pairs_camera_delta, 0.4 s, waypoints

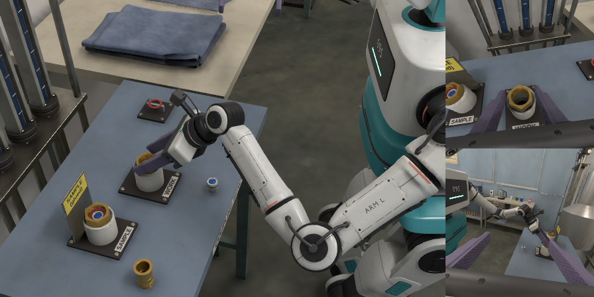R 66 -344 1278, -11 83 -55, -99 -8 9, 128. L -174 24 1192, -69 32 65, 32 -67 67, 62. Camera 940, -1 -71 -70

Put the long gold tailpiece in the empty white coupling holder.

L: position x=+2 y=-4 z=-24 rotation rx=+0.0 ry=-1.0 rz=-1.1
